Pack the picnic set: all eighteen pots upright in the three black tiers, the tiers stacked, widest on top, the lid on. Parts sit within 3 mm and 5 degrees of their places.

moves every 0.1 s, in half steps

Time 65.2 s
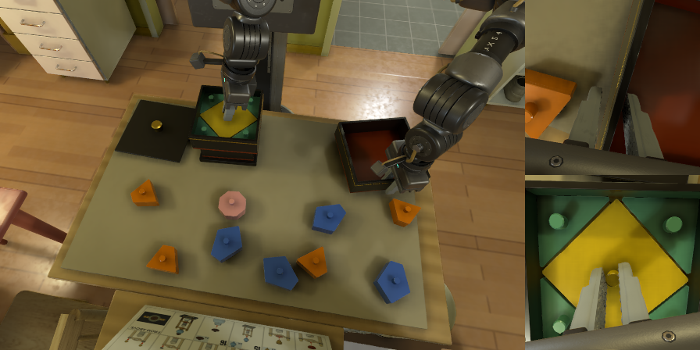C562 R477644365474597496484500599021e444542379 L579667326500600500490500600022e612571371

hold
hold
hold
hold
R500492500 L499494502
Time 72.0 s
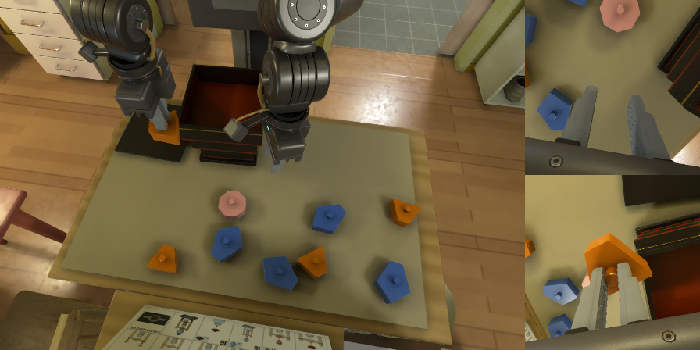C562 R452614337500600500513500599012e411535385 L505625319489599498474499597030e558547363

R590494555500514500500e542478507 L573532442496466510500
R593498559500514500500e544488501 L573530442496464510500
R593500559501514498500e545498495 L572530443494464510500
R592500556501514498500e550500495 L572530443492466509500
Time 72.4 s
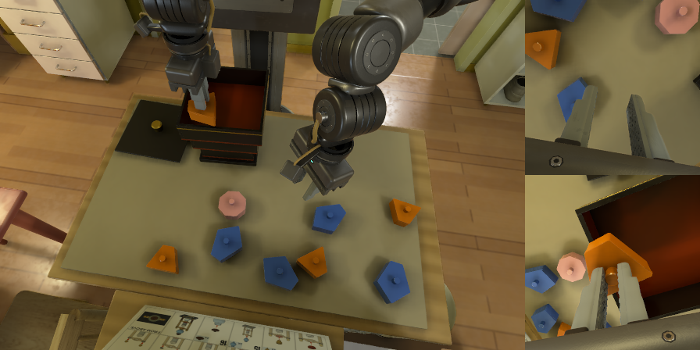C562 R469613348500600499522501598012e420532386 L518631308484598493454499589030e571554361

R592500556501514498500e554500496 L573532442492466509500
R587500553501514498500e556500497 L573532442492464509500
R577502550501512498500 L573532442492464509500
R559506538500510500500 L573530442491466506500
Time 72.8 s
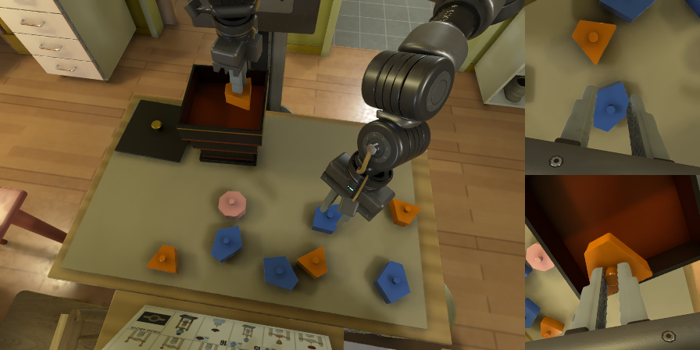C562 R489614360500600500532500595012e431532385 L535639295480596482431499572030e582561360

R536510525500506500500 L570530442491466506500
R519510511 L570532442491464506500
R507506504501502498500 L572532441490464505500
L573530439490466505500
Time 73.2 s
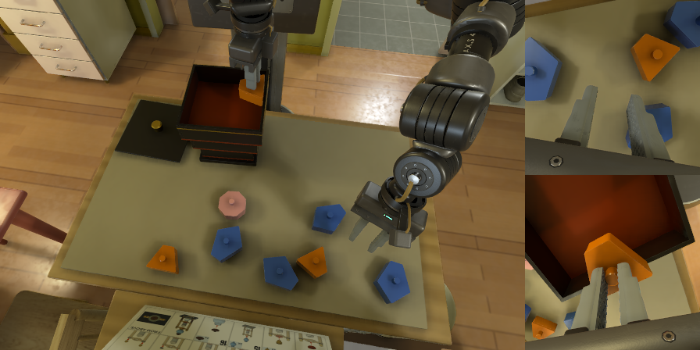C562 R494616363500600500535500594012e435533384 L550645283482594472415500553030e587569359

L574530440490468505500
L576534441491472504500
L572540443492478502500
L555542456496488500500
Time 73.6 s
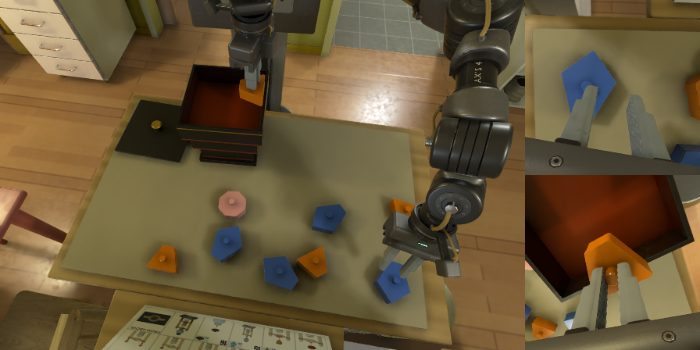C562 R494616363500600500535500593012e435533384 L566652271485592463407499536030e588577357

L530540474
L509528489498498499500
L501514498
R499498502
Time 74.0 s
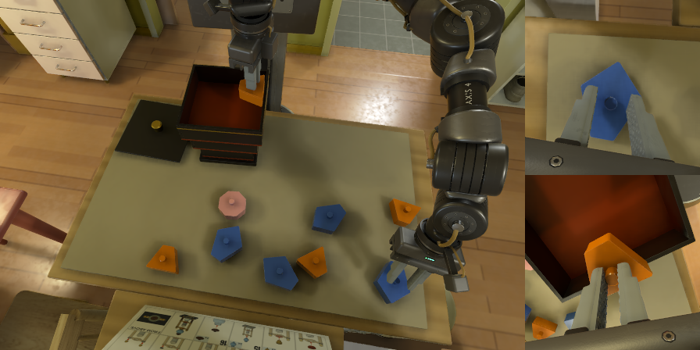C562 R494616363500600500535500594012e435533384 L570658267487591462406500533030e585583356

hold
hold
hold
hold
R497510501 L499508502
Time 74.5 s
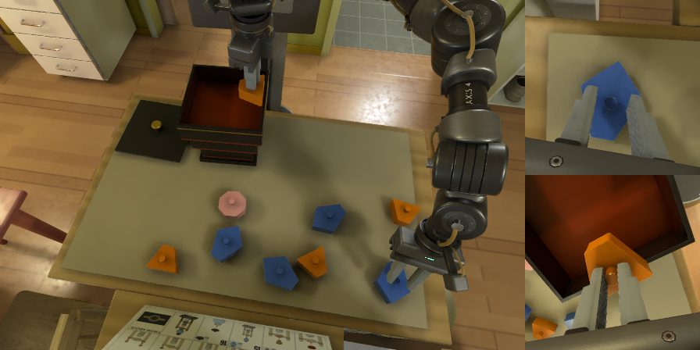C562 R494616363500600500535500594012e435533384 L570658267487591461406500533030e585583356

R493520500500502500500 L499516502500502500500
R494532499 L500520500
R498534499500502500500 L498518499
R500534500 L499512502
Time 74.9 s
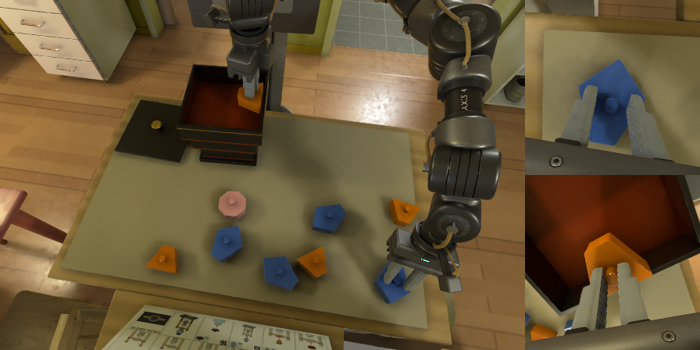C562 R493622363500600500537500593012e434536381 L570662267486591462406500534030e585585356

R501528503
R502526501
R502524501
R501522498
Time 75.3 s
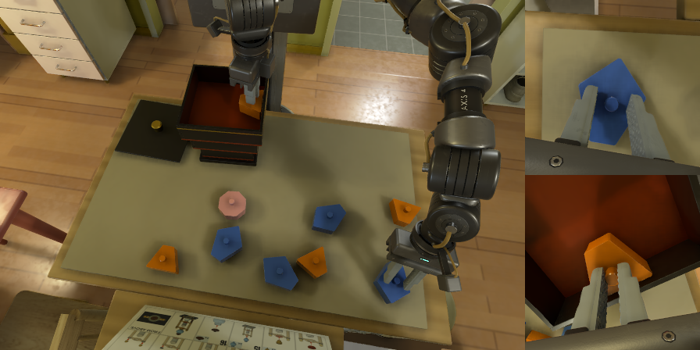C562 R493627363500600500537500593012e435540379 L570662267486591462406500534030e586585356

R503520499
R502516501
R502512501
hold
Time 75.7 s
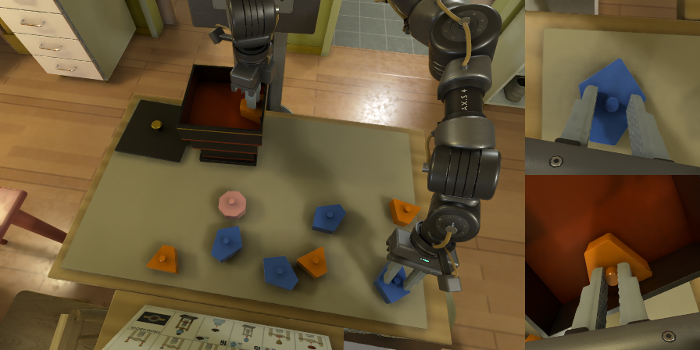C562 R494631363500600500537500593012e435542377 L570662267486591462406500534030e586585356

hold
hold
R500502500500500500510 L500500500500500500479
R500502500500500500506
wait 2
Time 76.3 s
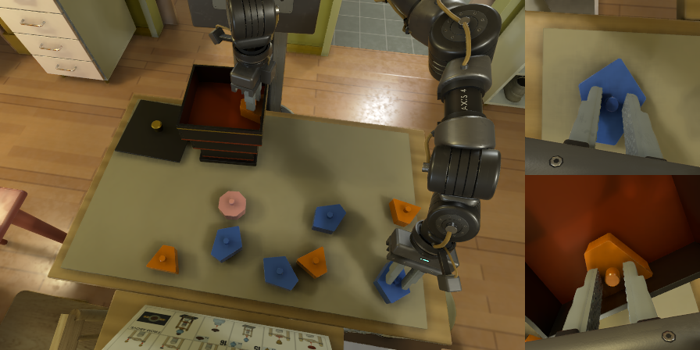C562 R494631363500600500537500593019e435543377 L570662267486591462406500534015e585585356

hold
hold
R499490502 L495496504500498500500
R499472502e501476514 L487488513500496500497
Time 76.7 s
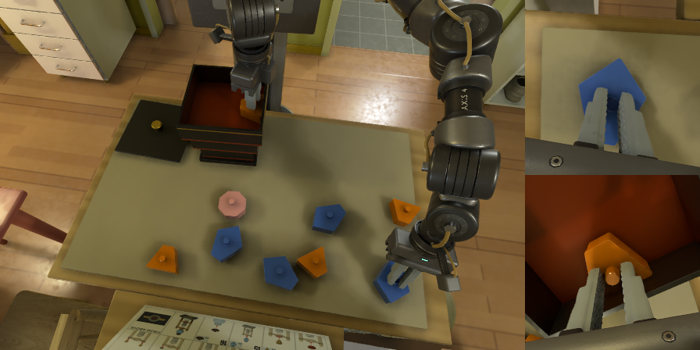C562 R494630363500600500537500593018e435542378 L569662268487591462406500533012e586585356

R498448499 L473478528500490500497
R497428498 L459464543500484500497
R483432490500498500500 L448454555500480500497
R461454472499496502500 L438446563500478500497
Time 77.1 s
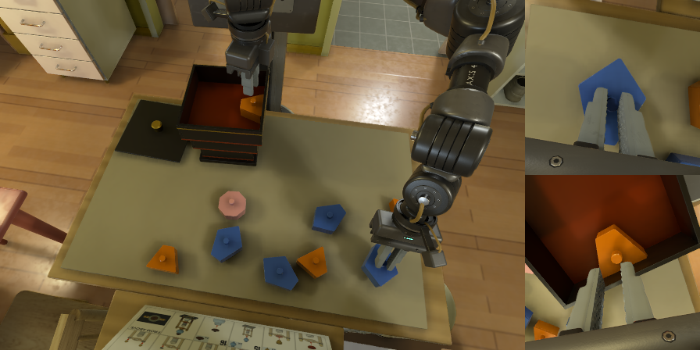C562 R492617361500600500536500593018e434535383 L560655277491591460402500522012e592579358

R441480455501488503512 L432446569500476500497e509452512
R431498448501476505500 L431446570502474501497e493452507
R431506448503468507500 L431446570502474501497e481454505
R439506454502464508500 L431444570502474501497
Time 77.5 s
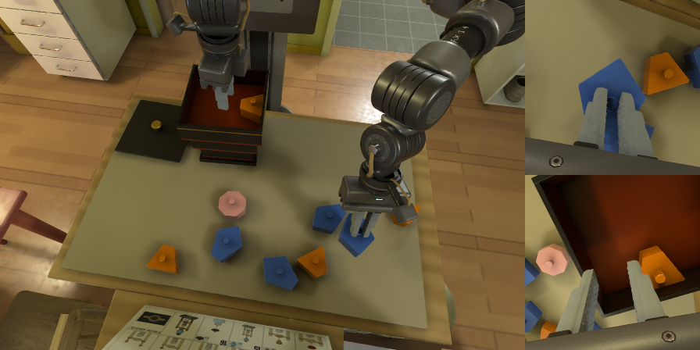C562 R478617351497600501519499598030e429533384 L546644291498591459400500504012e592569360

R444504457500464507500 L433444571500474500497e457444502
R446504458499464509500 L430444572500474500497e439422507
R446506458498466508500 L431444570503474499505e427408516
R450506455498464508500 L431444570503472499500e419410521
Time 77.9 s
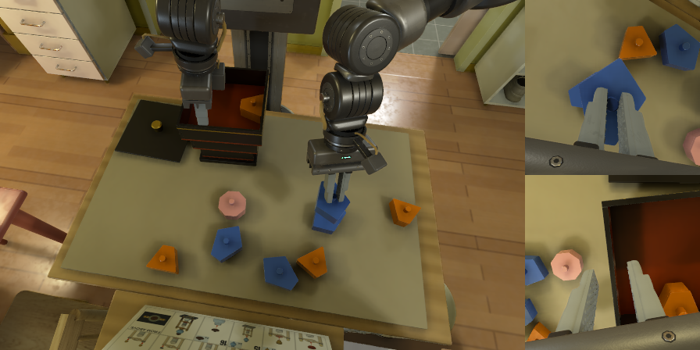C562 R467618342491600499494500600030e428532384 L533632305505591459401500486012e581555362

R452506452498464508500 L433444571503472499500e415414528
R453508450499464509500 L433446571500472500500e411416535
R457514452498464508500 L433446571500474500500e409422541
R459522452496464507500 L431444570502474501500e410426548
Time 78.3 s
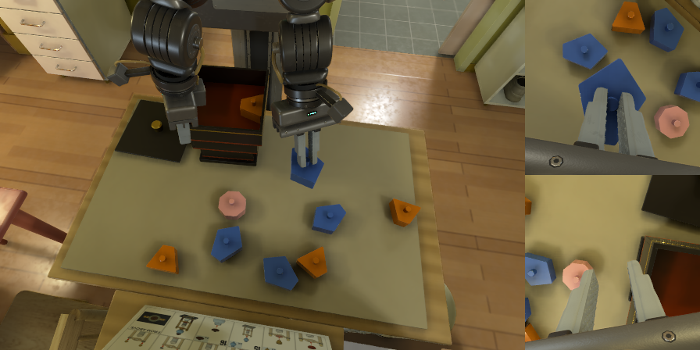C562 R459619333487599496472500596030e429533384 L521622318512591460405499470012e564538369

R462528451496464507500e495526481 L430448572503474499500e411438549
R465530450496464507500e496532476 L429456574503474499500e408444554
R470532449496464507500e492536474 L426468574500474500500e410460548
R473534448496464507500e494536475 L424482578500474500500e410470548
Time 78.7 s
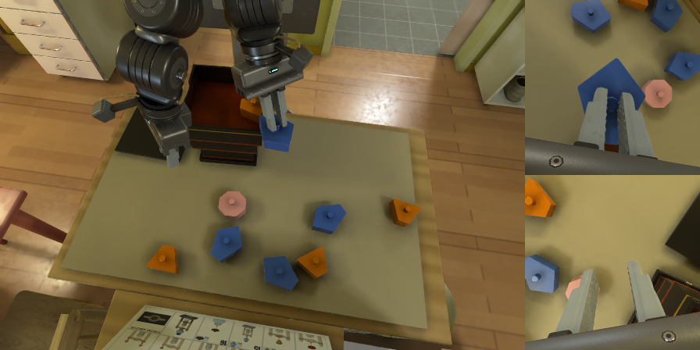C562 R451626322484598490445500584030e428539380 L504613335520591464413500450012e546526379

R476534448494466506500e492540474 L427494577500476500500e411480546
R479536447494466506500e491542476 L434500570502478501500e422492539
R480536445494464506500e489544477 L449506553502482501500
R480536445494464506500e484548476 L467512534502486501500
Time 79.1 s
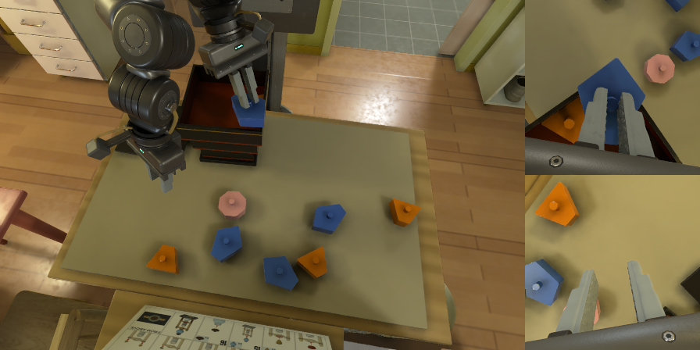C562 R447634311484597482426500568030e426548374 L492613348525591468421500438012e530524387

R482534445492464505500e483544478 L483512516
R484536446492464505500e485546479 L494506506500498500500
R488534443492464505500e489550479
R494536445492464505500e494554480
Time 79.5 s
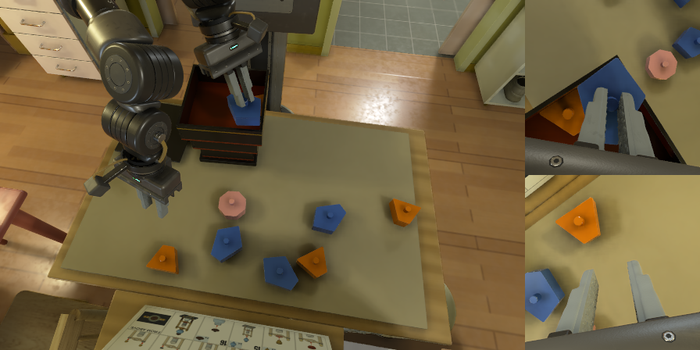C562 R444641299486596474412500547030e424558370 L490614349526591468423500437012e527525387

R499536441491464504500
R501538437492464502500
R503544434492468502500e519562481
R503554429495474501500e541586478
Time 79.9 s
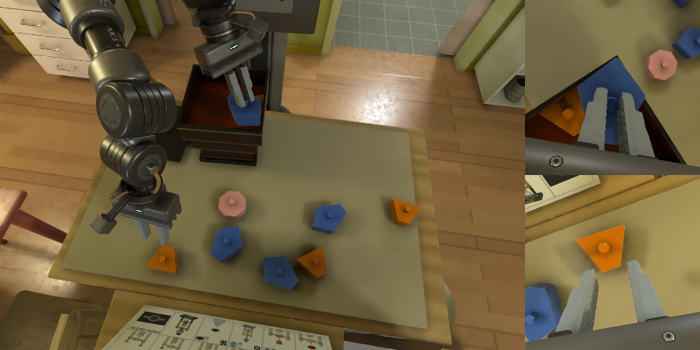C562 R444650286491594467403500525030e426568366 L490614349526591468422500437012e527525387

R502556440496482500500e548584483
R503548464e534564490
R503532488497498501500e512534496
R501514498
